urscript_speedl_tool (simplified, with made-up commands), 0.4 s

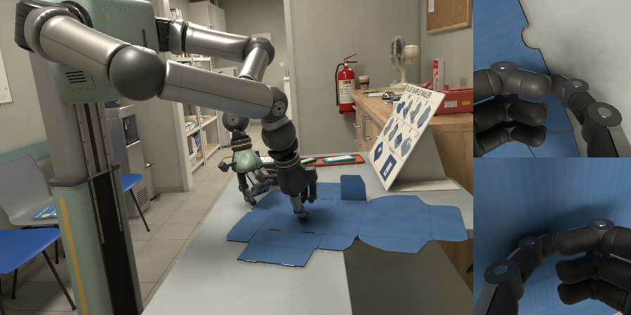R 133 375 949, 23 93 27, 34 -34 88, 0, tips 0 0 145, 23 11 109, 0 11 108, -23 11 108. L 9 374 1083, 11 99 -13, -65 17 74, 0, tips 0 4 147, 23 -11 108, 0 -11 108, -23 -11 108. Base. Camera 393, -2 22 97, 99 10 0

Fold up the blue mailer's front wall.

right: speedl(in_tool([0.000, 0.000, 0.000, 0.00, 0.00, 0.00]), a=5)
right: rq_move(241)
right: set_thumb([0.000, 0.000, 0.000])
right: set_index([0.000, 0.000, 0.000])
right: set_middle([0.000, 0.000, 0.000])
right: set_ring([0.000, 0.000, 0.000])
left: speedl(in_tool([-0.003, -0.005, -0.014, 0.02, -0.01, -0.01]), a=5)
left: rq_move(255)
left: set_thumb([0.000, -0.008, -0.005])
left: set_index([0.000, 0.000, 0.000])
left: set_middle([0.000, 0.000, 0.000])
left: set_ring([0.000, 0.000, 0.000])
set_base([0.000, 0.000, 0.000])
